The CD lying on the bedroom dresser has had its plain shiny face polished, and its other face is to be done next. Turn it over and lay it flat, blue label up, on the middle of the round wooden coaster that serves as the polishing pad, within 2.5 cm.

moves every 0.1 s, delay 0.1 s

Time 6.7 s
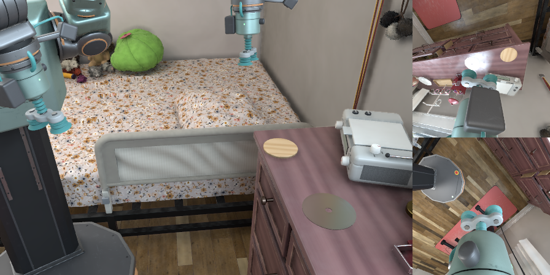C532 R438568369515599506590489459040e358488363 L522567439505599487539510592040e454489426

hold
L501502499500499499500
L504506496499498497500
L509513491497496493500
L514521487496494490500
L518526483495492488500
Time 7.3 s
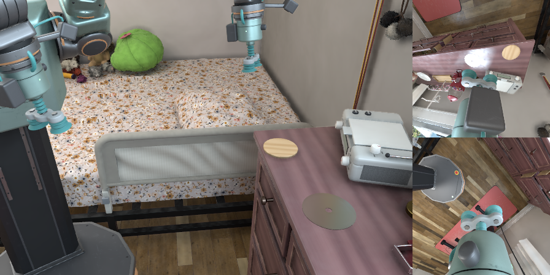C532 R438567369515599506590489459040e358488363 L526572435515598484534510593040e455492422

L521529480494491487500
L523532478494490487500
L525533476494490488500
L526533475494490490500
L526534475495490494500
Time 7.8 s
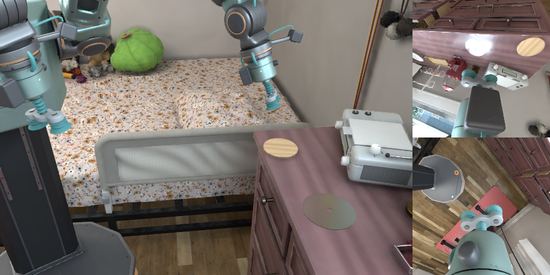C532 R438568369515599506590489459040e358488363 L539590423539590479519514597040e459504412

L527535475496490497500
L526535475497490500500
L525536476498490504500
L524536477500490508500
L523537478502490511500
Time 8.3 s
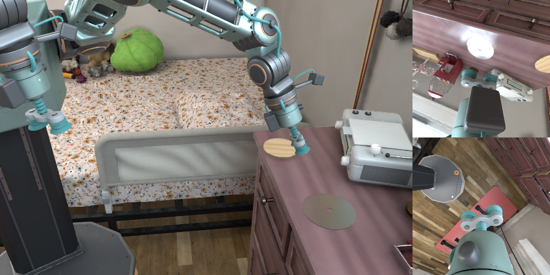C532 R438568369515599506590488459040e358488363 L553610410538591484500518598040e471520408

L520536481503490512500
L518534484504491513500
L515531486505492514500
L511528490505493513500
L508523493504494511500
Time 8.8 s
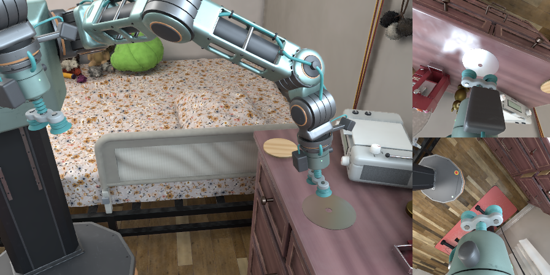C532 R438568369515599506590489459040e358488363 L562628401516599497481506598040e489537416

L505516495503495508500
L503510498502497505500
L501505499501499502500
hold
hold
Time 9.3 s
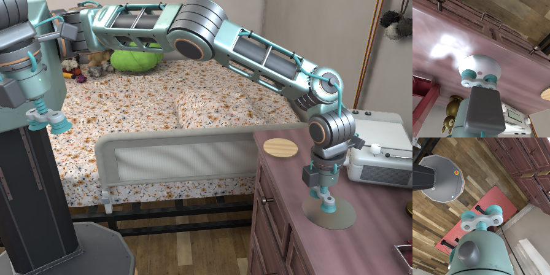C532 R438568369515599506590489459040e358488363 L563634400507600502476500597040e496545421

L500501500
L500506500
L499513501
L499517501
L499517501
L499515501
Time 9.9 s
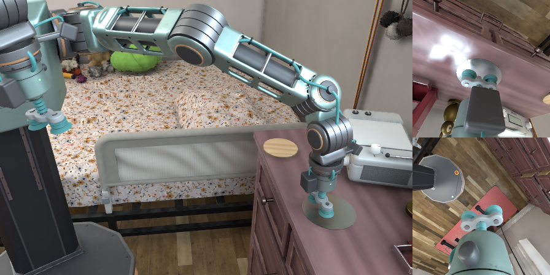C532 R438568369515599506590489459040e358488363 L563640400507600502476500597040e496549421

L499512500
L500509500
L500507500
hold
hold
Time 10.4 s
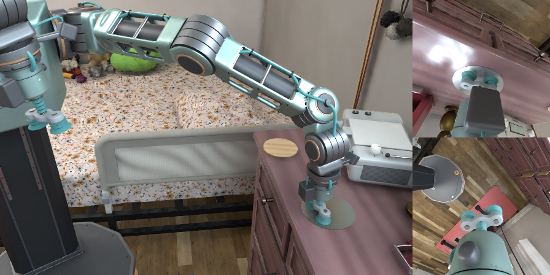C532 R438567369515599506590489459040e358488363 L563645400507600502476500597040e497553421

hold
L500502500500500500460
hold
hold
hold
hold
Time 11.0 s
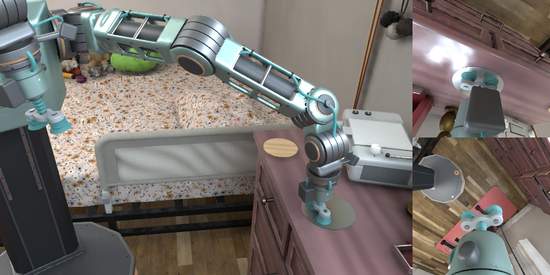C532 R438567369515599506590489459040e358488363 L563645400507600502476500597000e497553421

hold
hold
hold
R501501499501500499500 L499499500
R503502498503501498500 L499496500
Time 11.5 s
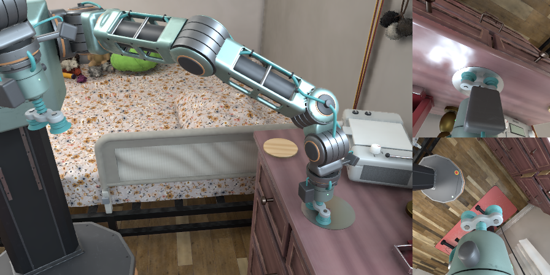C532 R438568369516599506590488459040e358488362 L563645400507600502476500597000e497553421

R506505496506501495500 L497490498500499500500
R510508494510502492500 L493484496500498502500
R512510492513502490500 L488480494499496506500
R513512490514502489500 L484479493498493511500
R513512490513503490500 L481480492498491514500
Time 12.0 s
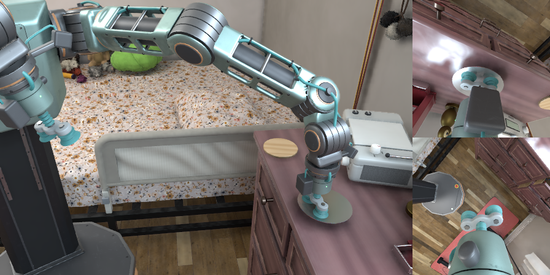C532 R443572365531592524587483453040e354497348 L557636398498600500470499595000e497546423

R512511491513503490500 L479481491497491516500
R512511491513502490500 L477481490497491516500
R512512490512502490500 L474481489497490516500
R512512490512502490500 L472481487498490516500
R512511491513502490500 L469482486498491517500
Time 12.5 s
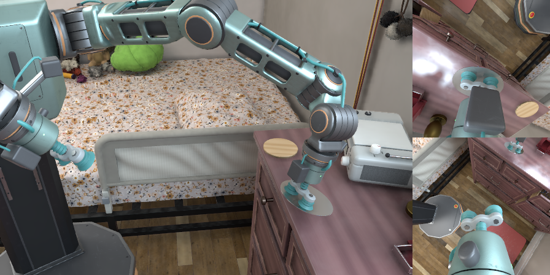C532 R450579360548577542581480445040e351513333 L544626392470595493454492588000e502541432

R512511491513502490500 L467483485497491517500
R512512490513503489500 L465483485497490516500
R511512490513503489500 L464482484497490516500
R511511491512502490500 L463482483497490517500
R512511491512502490500 L461483483497491517500
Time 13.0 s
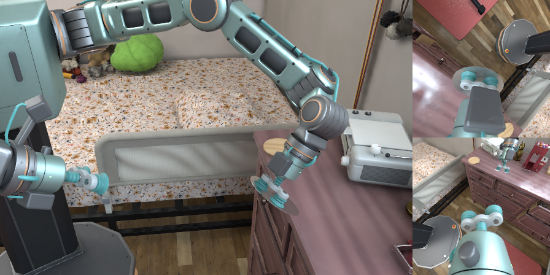C532 R457585354563554556574479437040e348533323 L525617383445581480443480580000e504535439

R513510493513502490500 L461483482497491516500
R512510493513503490500 L461483482498491516500
R511510492513503490500 L460483482498490516500
R512509493513502490500 L460483482497490517500
R512509495512502490500 L460483482497490517500
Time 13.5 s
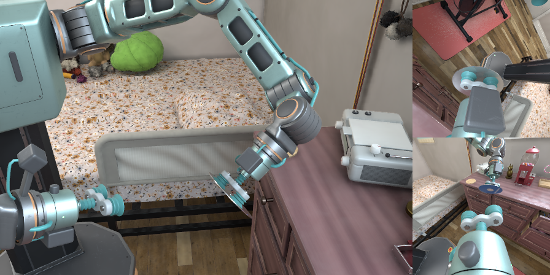C532 R464591350573527563568482429040e349554319 L503607373428560465437466570000e505532445

R513508496512503490500 L461484483497491516500
R513507496513503490500 L461483483497491516500
R512507496513503490500 L462483482498491516500
R513506498513503489500 L463483483498490515500
R512505499512502490500 L466484485498492513500
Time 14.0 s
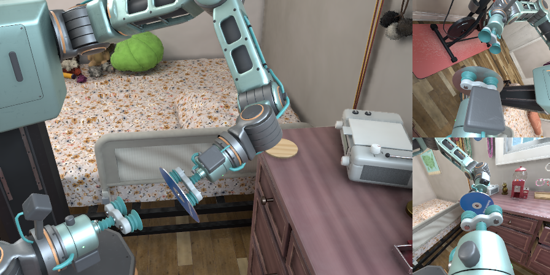C532 R470594348578501562562486423040e352571321 L483599365421538451438451562000e506532448

R511504500511502491500 L470485487498495509500
R508503500509502493500 L477488490499497505500
R505502501506501496500 L485492493
R502500500503501498500 L492496497
L497498499
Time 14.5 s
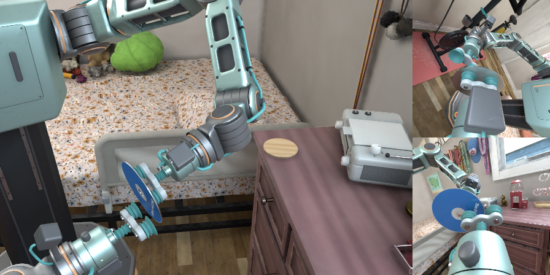C532 R475596348579481559558491419040e358587327 L471593359422527444440445558000e505529447

R500500500
L499500500
hold
R501499501
R504498502
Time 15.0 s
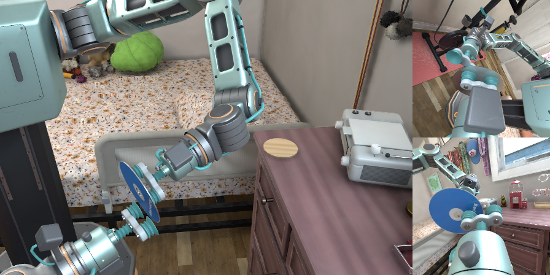C532 R476596348579481559558491419040e358587327 L471592359422527444440445558000e505529447

R507497503500499499500
R508496503
R507497503500499500500
R505498503
R504498503
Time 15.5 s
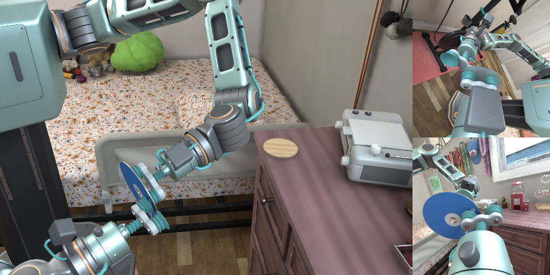C532 R480595350578480560559491420040e362587329 L471593359422527444440445558000e505529447

R503499503
R501499502
hold
hold
R499500500500500500460 L499500499
hold
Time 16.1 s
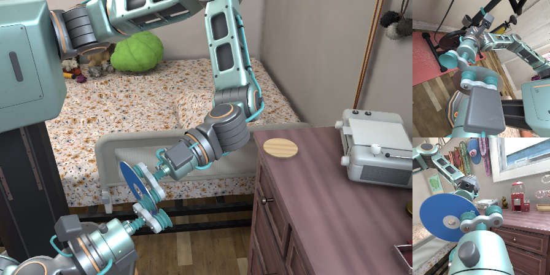C532 R481594350578480560559491420040e363587330 L471592360422527444440445558000e505529447

hold
R500499500
hold
hold
hold
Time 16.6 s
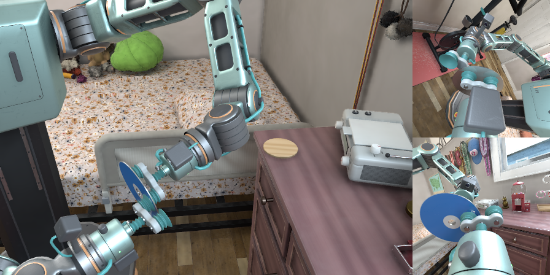C532 R480594350577480561560491421000e363587330 L471592359422527444439445558000e505529447

hold
L499500500501501500530
hold
hold
hold
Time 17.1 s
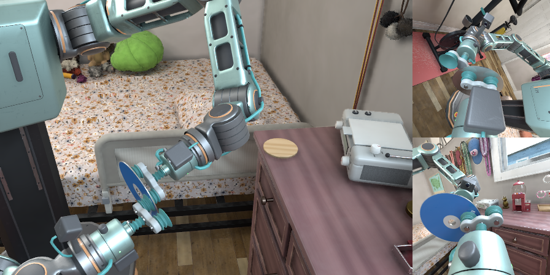C532 R480594350577480561561490421000e364587330 L471592360422528444439445558040e505529447

hold
hold
R501500501 L502500502
R501501501501503502500 L506499505500498500500
R501504499501507505500 L513498512501494500500
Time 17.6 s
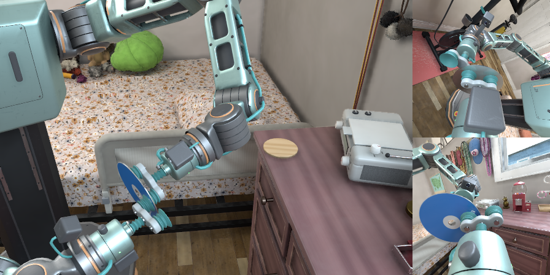C532 R480594350577481561561491421000e364587330 L471592360422528444440445557040e505529448

R501507497500511509500 L521499521502489500500
R500509497500513511500 L523500525503484499500
R500510497500515513500 L520501525505483499500
R500511497500515514500 L515502522506483498500
R500510496500515514500 L512503518507483498500
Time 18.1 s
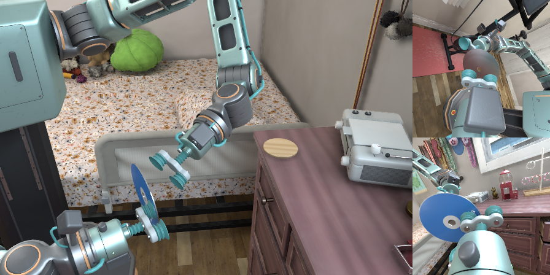C532 R481599349589496545545501411000e358583326 L482592371439533428427443537040e506523462

R499511497500515514500 L511504516507483497500
R499510498500515514500 L509504515508483497500
R499509499500515514500 L508503513509484497500
R499508499500516513500 L507503510509485496500
R499508498500516514500 L506504508510485495500
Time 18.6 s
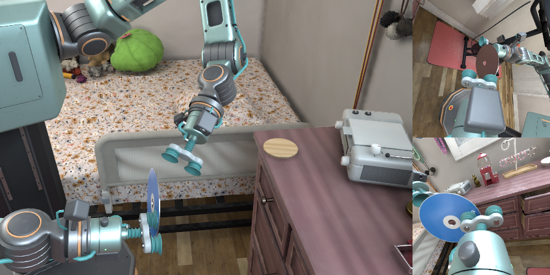C532 R480605348596522519517512402000e355575323 L488594380469549418416445500040e500510473

R499508499499515514500 L505504507511485494500
R498507500499515514500 L504503505511486494500
R498507500500515514500 L504504503511487494500
R499507500500515514500 L504506500511488493500
R499507501499515515500e521487509 L504507498511488492500
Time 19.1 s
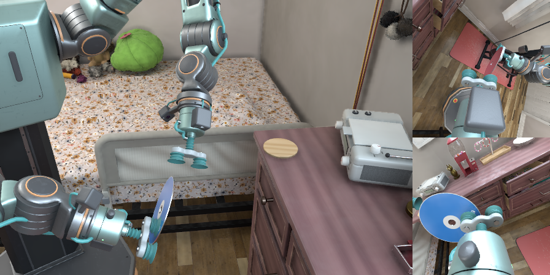C532 R479609348589546496489514402000e361567324 L491597382497567426415459467040e489497465

R499507501499515515500 L503508497512488491500
R499505502499515514500 L502508495512489491500
R499505503499515514500 L502509494512490490500
R499505503499515515500 L503511493512491489500
R499504503499516515500 L503514492512491489500
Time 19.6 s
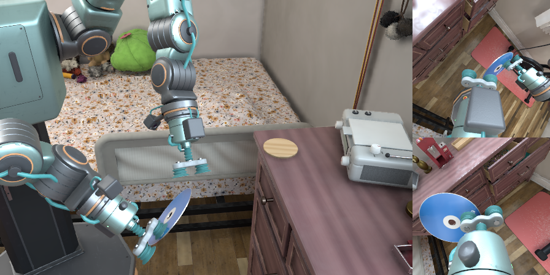C532 R479612349571567476462508408000e375561332 L493602380524580444418486444040e471489442

R499505503499515515500 L503515492511492488500
R500504503499513514500 L503515493510493489500
R500503504499512512500 L502514493509494490500
R500502503499510509500 L502511495507496492500
R500501502499506506500 L501506497504498495500
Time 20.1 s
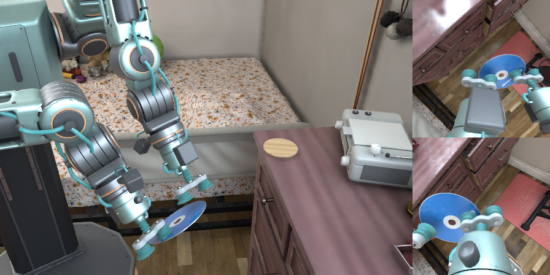C532 R478614350549580464443498418000e389557344 L494610376545581463425512435040e454494420

R500501501498503504500 L500502499502499498500
R500500501498502502500
R500500500
hold
hold
L503505501
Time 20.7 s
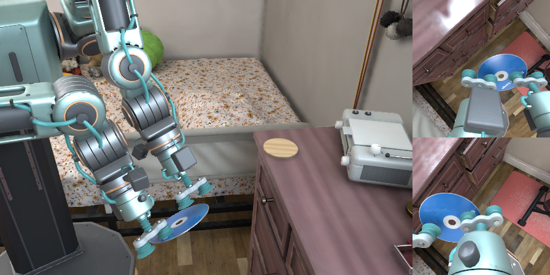C532 R479614350546581463441496419000e390557346 L494610376547581465426514434040e452495418

L506509502
L507510502
L507509502
L505507500
L502504499
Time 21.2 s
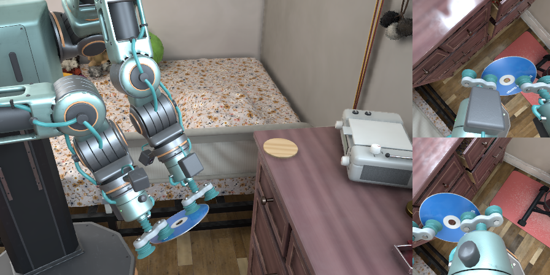C532 R479614350546581463441496419000e390557346 L498615377547581465426514434040e456498416

hold
hold
L500500500500500501460
hold
hold
